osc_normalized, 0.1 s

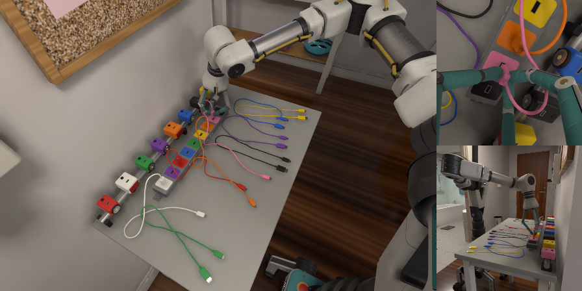R 629 -344 61, 21 -5 -98, 98 -2 21, 2, tips 0 -15 197, 1 1 199, -5 1 198. Base. Camera 277 201 681, 32 -53 -79, -88 -47 -4

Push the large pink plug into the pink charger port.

[0.000, 0.000, 0.000, 0.000, 0.000, 0.000, 0.42, 0.000, 0.000, 0.000, 0.000, 0.000, 0.000, 0.000, 0.000, 0.000, 0.000, 0.000, 0.000]
